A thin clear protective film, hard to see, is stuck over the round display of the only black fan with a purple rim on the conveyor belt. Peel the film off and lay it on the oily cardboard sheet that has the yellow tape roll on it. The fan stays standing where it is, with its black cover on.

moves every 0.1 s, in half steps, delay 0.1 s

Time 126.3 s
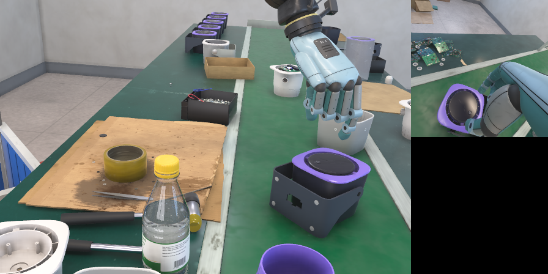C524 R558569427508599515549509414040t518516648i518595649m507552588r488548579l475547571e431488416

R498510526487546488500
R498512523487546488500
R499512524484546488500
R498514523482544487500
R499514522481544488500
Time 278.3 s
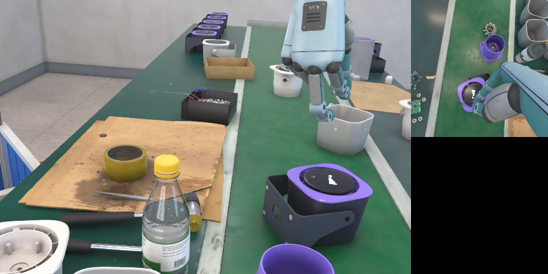C524 R556548408548576544466562430014t518550646i520561649m505604649r488551567l474550561e427486404

hold
hold
hold
hold
hold
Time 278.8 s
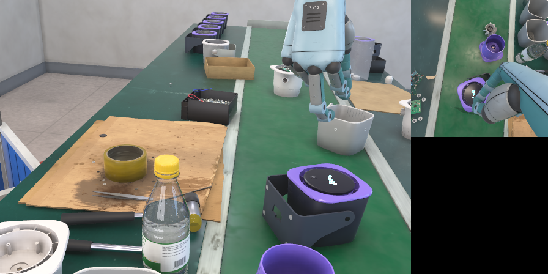C524 R556548408548576544466562430014t518550646i520561649m505604649r488551567l474550561e427486404

hold
hold
hold
hold
hold
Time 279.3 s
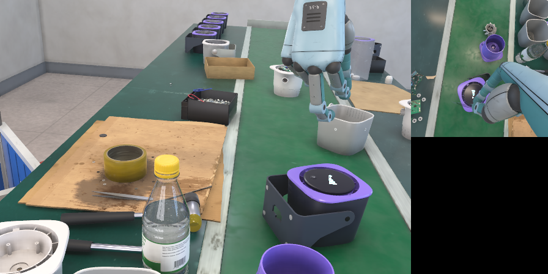C524 R556548408548576544466562430014t518550646i520561649m505604649r488551567l474550561e427486404

hold
hold
hold
hold
hold
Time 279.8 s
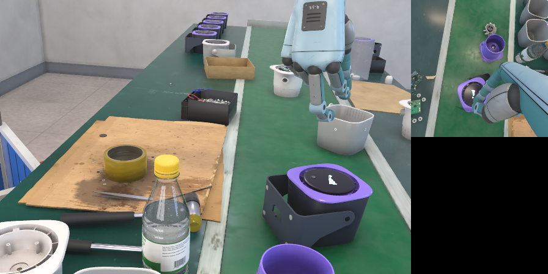C524 R556548408548576544466562430014t518550646i520561649m505604649r488551567l474550561e427486404

hold
hold
hold
hold
hold
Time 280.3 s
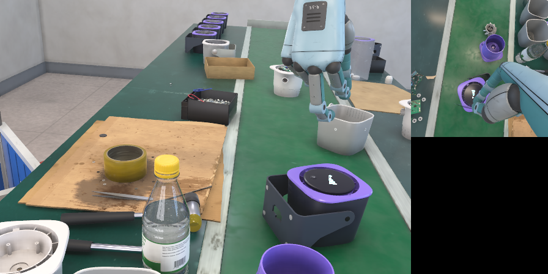C524 R556548408548576544466562430014t518550646i520561649m505604649r488551567l474550561e427486404

hold
hold
hold
hold
hold
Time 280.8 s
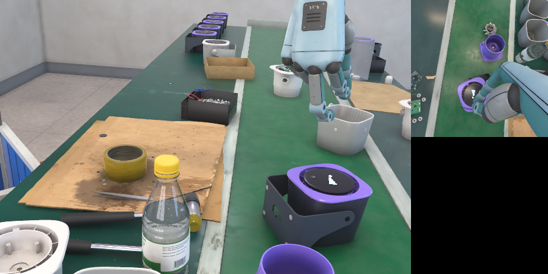C524 R556548408548576544466562430014t518550646i520561649m505604649r488551567l474550561e427486404

hold
hold
hold
hold
hold
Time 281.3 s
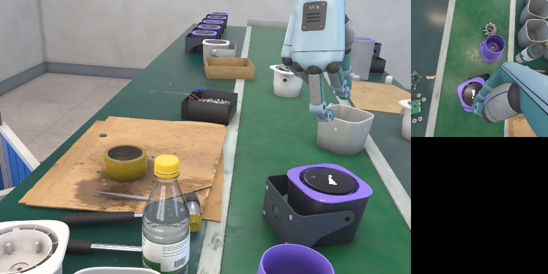C524 R556548408548576544466562430014t518550646i520561649m505604649r488551567l474550561e427486404

hold
hold
hold
hold
hold
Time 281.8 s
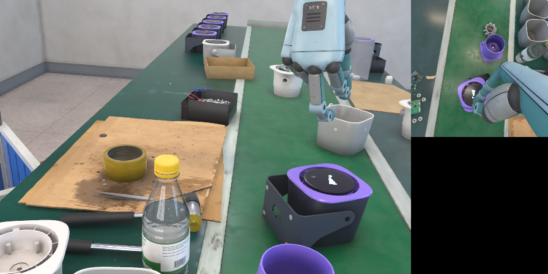C524 R556548408548576544466562430014t518550646i520561649m505604649r488551567l474550561e427486404

hold
hold
hold
hold
hold
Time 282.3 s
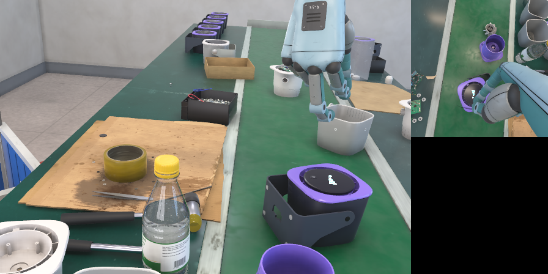C524 R556548408548576544466562430014t518550646i520561649m505604649r488551567l474550561e427486404

hold
hold
hold
hold
hold
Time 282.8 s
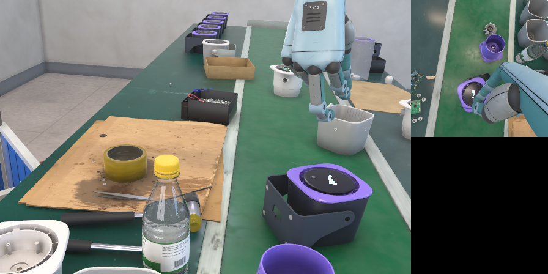C524 R556548408548576544466562430014t518550646i520561649m505604649r488551567l474550561e427486404

hold
hold
hold
hold
hold
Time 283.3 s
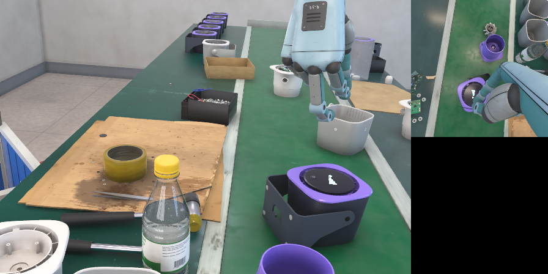C524 R556548408548576544466562430014t518550646i520561649m505604649r488551567l474550561e427486404

hold
hold
hold
hold
hold
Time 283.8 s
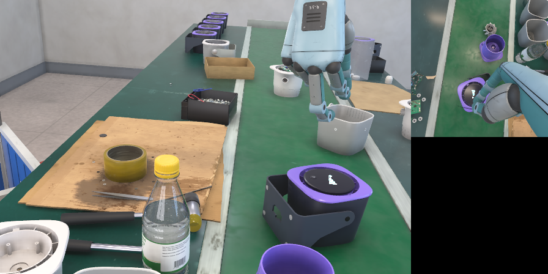C524 R556548408548576544466562430014t518550646i520561649m505604649r488551567l474550561e427486404

hold
hold
hold
hold
hold
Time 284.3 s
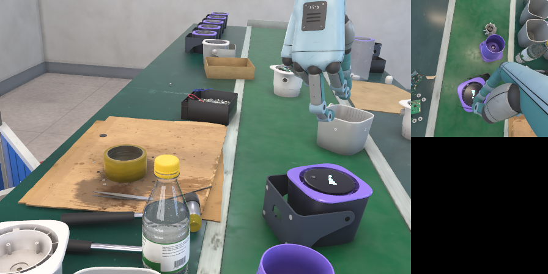C524 R556548408548576544466562430014t518550646i520561649m505604649r488551567l474550561e427486404

hold
hold
hold
hold
hold
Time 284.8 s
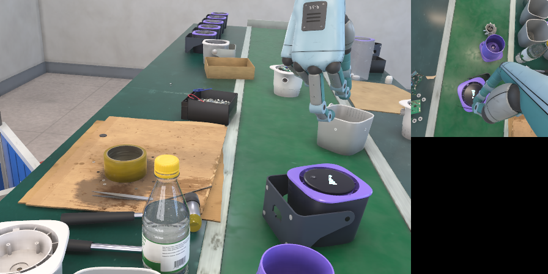C524 R556548408548576544466562430014t518550646i520561649m505604649r488551567l474550561e427486404

hold
hold
R485498514498496499500
R468496529496492499500
R446494549493486500500
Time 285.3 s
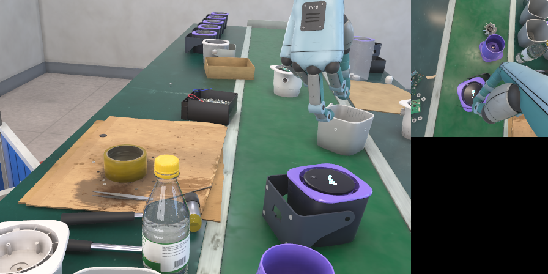C524 R555548409547576544466562429014t518550646i520561649m505604649r488551567l474550561e426486404

R430496563490482500500
R420500573490480500500
R415502576488478499500
R414506578488478499500
R412508577487476500500
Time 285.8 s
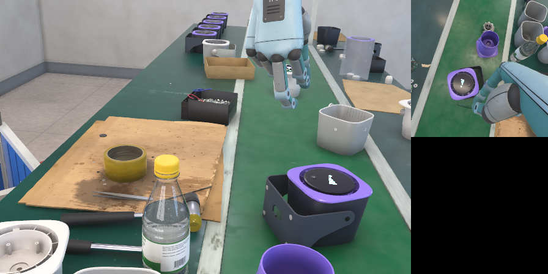C524 R541547422543579545476557422014t518550646i520561649m505604649r488551567l474550561e414481407

R412512577487476500500
R414514575487476500500
R414520575487474500500
R414524575487474500500
R415528574487474500500
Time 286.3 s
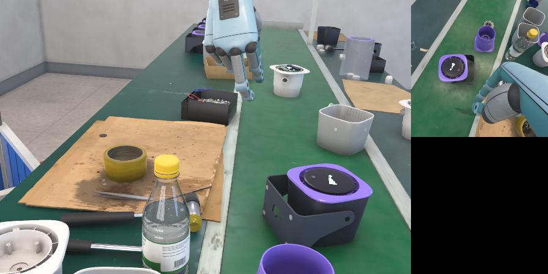C524 R523550437536583544490550414014t518550646i520561649m505604649r488551567l474550561e399478409

R416532575487474500500
R419536574487472500500
R422540574484472501500
R425546574484472501500
R426552575484470501500
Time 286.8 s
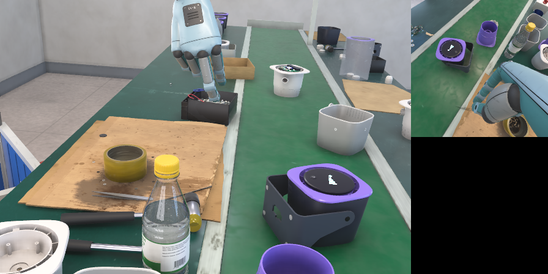C524 R507557452528587541507541409014t518550646i520561649m505604649r488551567l474550561e389478409

R431558576486470499500
R436562575486468499500
R444568575483468500500
R454570575483468500500
R461566568486478499500
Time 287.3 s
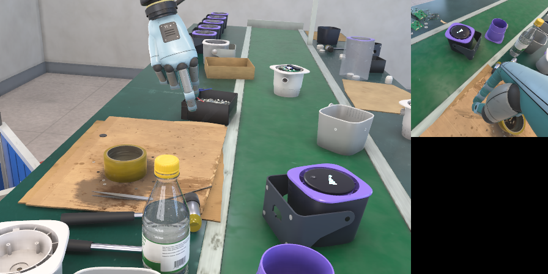C524 R493570467520591536526530408014t518550646i520561649m505604649r488551567l474550561e386479410

R468558559491486498500
R473546552494494498500
R476542549494498498500
R476542549494500498500
R474540551
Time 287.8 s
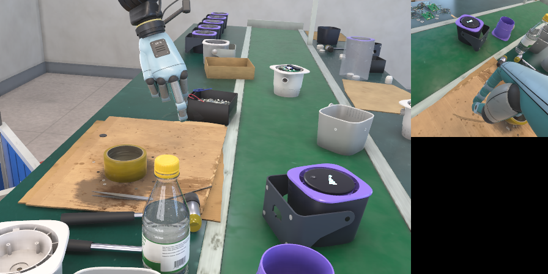C524 R487581478519593531534523409014t518550646i520561649m505604649r488551567l474550561e390481415

R474538551497500498500
R474538551497500498500
R474540551495500496500
R476540549
R476540549494500498500
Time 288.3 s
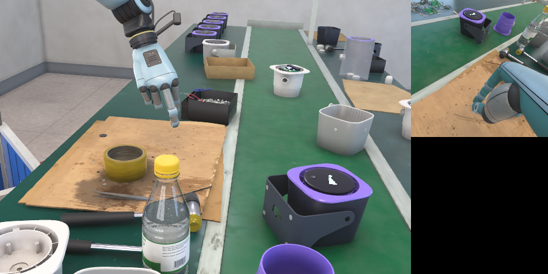C524 R482589488521594528534520408014t518550646i520561649m505604649r488551567l474550561e393483423

R476540549
R474538551494500498500
R474540551
R476542549495498496500
R478540546495498496500
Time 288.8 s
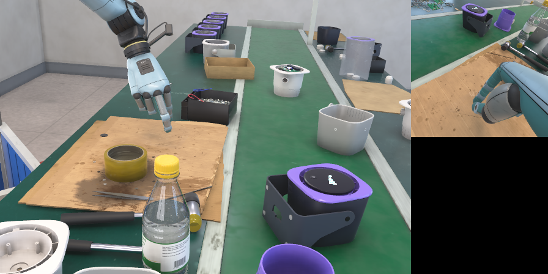C524 R477596498522594524534516407014t518550646i520561649m505604649r488551567l474550561e396486431

R481534538495500496500
R487524528
R492520517497500500500
hold
hold
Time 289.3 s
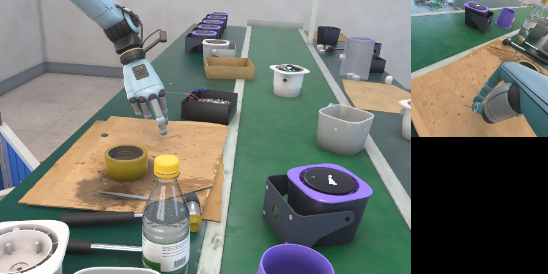C524 R474601504524595522535512407014t518550646i520562649m505604649r488551567l474550561e398489438

hold
hold
hold
hold
hold
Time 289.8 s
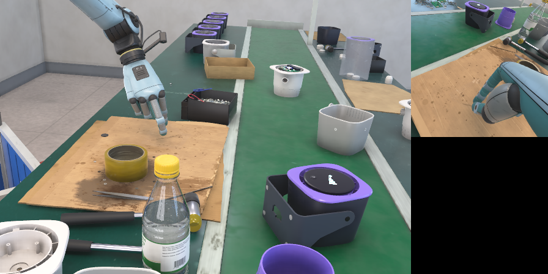C524 R474602504523595522535513407014t518550646i520562649m505604649r488551567l474550561e398489439

hold
hold
hold
hold
hold
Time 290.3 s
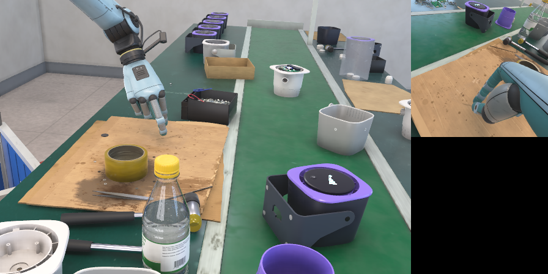C524 R474602504523595522535513407014t518550646i520562649m505604649r488551567l474550561e398489439

hold
hold
hold
hold
hold
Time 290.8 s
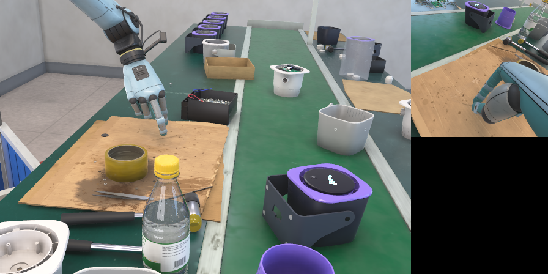C524 R474602504523595522535513407014t518550646i520562649m505604649r488551567l474550561e398489439

hold
hold
hold
hold
hold
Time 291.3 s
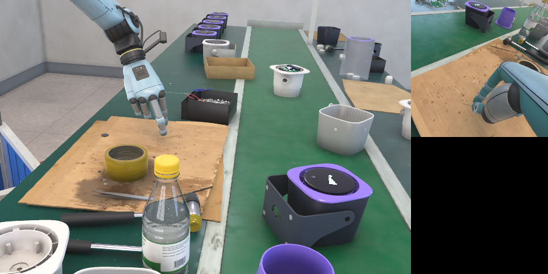C524 R474602504523595522535513407014t518550646i520562649m505604649r488551567l474550561e398489439

hold
R500506497
R500510500
R499516502
R500518500
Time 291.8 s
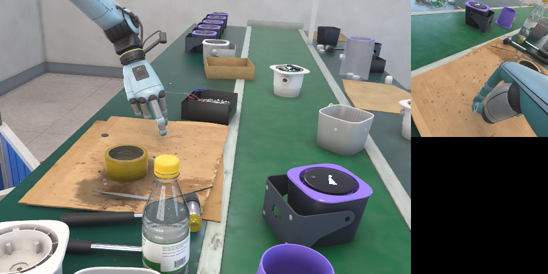C524 R474602505523595522535513407014t518550646i520562649m505604649r488551567l474550561e398489439

R500520497
R501520496
R500518497
R500516497
R500516500
